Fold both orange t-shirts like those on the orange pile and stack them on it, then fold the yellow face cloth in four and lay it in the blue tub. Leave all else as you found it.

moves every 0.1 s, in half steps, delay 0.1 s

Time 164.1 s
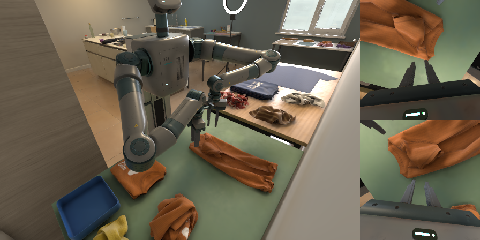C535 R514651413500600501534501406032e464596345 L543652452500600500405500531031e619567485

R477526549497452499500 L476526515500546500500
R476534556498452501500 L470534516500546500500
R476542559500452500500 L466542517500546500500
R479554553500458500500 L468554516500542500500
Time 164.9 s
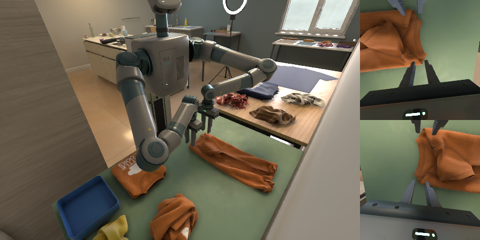C535 R509666427500600499572500430032e472606352 L535666456500600500427500568031e614577479

R498522501
hold
hold
hold
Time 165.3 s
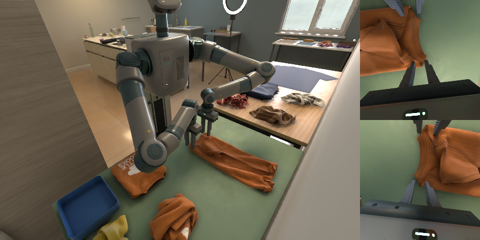C535 R509670427500600500572500431032e470608353 L535671456500600500428500569031e613581479

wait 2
R498500501
R500506500 L500504500
R499512498 L500510500
R499514498 L500512500
R498512501 L501510502
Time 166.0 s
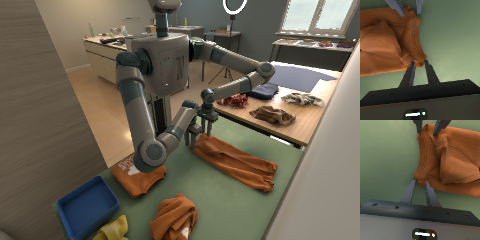C535 R509671427500600500572500431032e469609353 L535672456500600500428500569031e613581479

R498508501 L501508502
R500506500500500500491 L501506502500500500491
R502504499 L502504499
R504504495501500502490 L504504498500500500490
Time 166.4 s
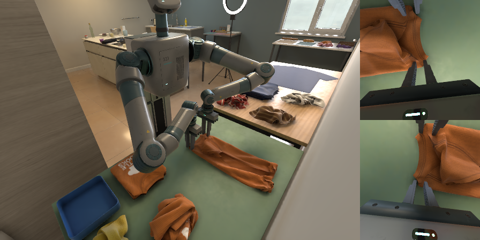C535 R509672427500600500572500431023e468609353 L535672456501600500428501569023e613582480

R506502494 L506502494
R505502493501500502493 L506504494500500500493
R507502492500500500493 L510504492500500500493
R507504492 L508504493
